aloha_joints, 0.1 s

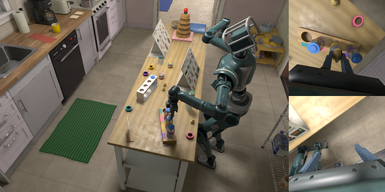R joints 103 -11 80 111 73 97 77, 304 -485 254, 0 0 -100, 0 -100 0, 110. L joints 90 109 -83 108 -88 96 39, 264 552 175, 0 0 -100, -64 77 0, 26. Torso joints 371. Base. Camera -170 1525 1297, 42 -61 -67, -83 -56 0
[1.570, 1.907, -1.452, 1.892, -1.533, 1.683, 0.676, 0.23, 1.798, -0.188, 1.389, 1.938, 1.281, 1.693, 1.352, 1.00, 0.371, 0.000, 0.000, 0.000]

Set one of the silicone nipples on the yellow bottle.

[1.556, 1.884, -1.475, 1.854, -1.543, 1.647, 0.660, 0.22, 1.798, -0.188, 1.389, 1.938, 1.281, 1.694, 1.352, 1.00, 0.371, 0.000, 0.000, 0.000]
